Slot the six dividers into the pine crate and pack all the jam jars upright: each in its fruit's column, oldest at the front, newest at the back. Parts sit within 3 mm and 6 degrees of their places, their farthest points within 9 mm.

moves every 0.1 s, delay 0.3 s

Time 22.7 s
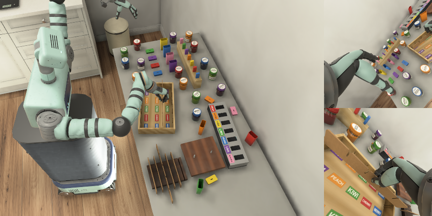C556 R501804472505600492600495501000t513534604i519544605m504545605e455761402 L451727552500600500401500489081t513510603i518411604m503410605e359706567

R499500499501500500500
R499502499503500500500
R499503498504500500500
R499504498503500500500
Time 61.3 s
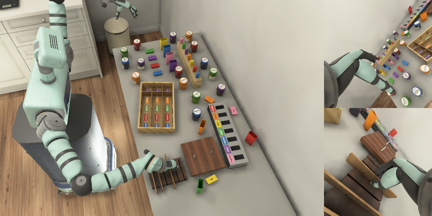C556 R512816375500600500596500528007t513528604i518547606m503548605e423764337 L451727552500600500401500489081t513510603i518411604m503410605e359706567

Rt500507500i500499500
R498498500t500505499i499496499m500499499
Rt501510496i499492497m500497498
Rt501516493i498487495m501494496
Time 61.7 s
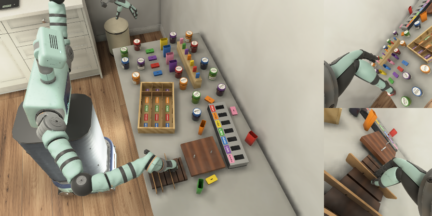C556 R512816375500600500596500528000t513531606i518544606m503544606e424764337 L451727552500600500401500489081t513510603i518411604m503410605e359706567

R499497500i499487494
R499492500t502517493i499487494m501493497
R499485500m500493497
R499477500t501518493i495489495
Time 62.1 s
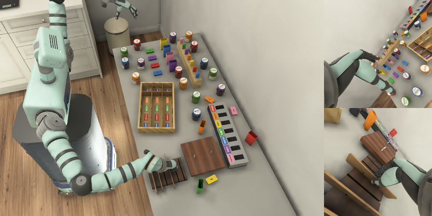C556 R512816375500600500596500528000t513532605i517543606m504543605e423764337 L451727552500600500401500489081t513510603i518411604m503410605e359706567

R499470501m500495498
R499461501500497500500
R498453502500493499500
R497452510500489499500
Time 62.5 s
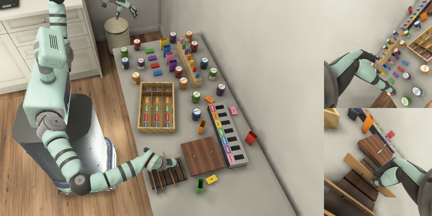C556 R512807375500600500596500528000t513532605i516542605m504542605e423760337 L451727552500600500401500489081t513510603i518411604m503410605e359706567

R495457521499486499500i502487495
R493471535499485499500e512493509
R492486547499484500500e515497512
R491495552500484500500
